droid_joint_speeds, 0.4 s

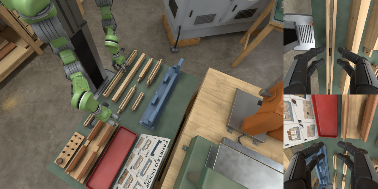R joints 33 -20 75 69 141 141 -79, 480 -381 181, 34 8 -94, -94 4 -34, 35, tips 18 -25 147, 18 26 147, -18 26 147, -18 -26 147. L joints -49 -35 47 106 114 147 -13, 289 1 62, 14 0 -99, 99 0 14, 35, tips 18 25 147, 18 -25 147, -18 -25 147, -18 25 147. Torso joints 671. Base. Camera 712 -497 972, -19 38 -91, 88 47 1

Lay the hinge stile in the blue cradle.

[0.00, 0.00, 0.00, 0.00, 0.00, 0.00, 0.00, 0.72, 0.000, 0.000, 0.000, 0.000, 0.000, 0.000, 0.000, 0.000, 0.000, 0.000, 0.000, 0.000, 0.00, 0.06, -0.13, 0.01, 0.10, -0.12, 0.10, 0.95, 0.000, -0.041, -0.010, 0.000, 0.054, -0.015, 0.000, 0.054, -0.015, 0.000, -0.054, -0.015, 0.000, 0.000, 0.000, 0.000]
